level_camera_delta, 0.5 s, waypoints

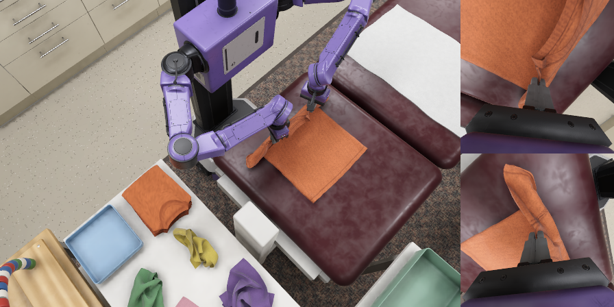R 126 1178 567, 3 100 -3, -43 4 90, 4. L 275 1178 701, 3 100 -3, -87 4 49, 3. Base. Camera 2024, -3 92 40, 100 4 0

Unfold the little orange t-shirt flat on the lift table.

R480479521495485497501 L480479521497515496502
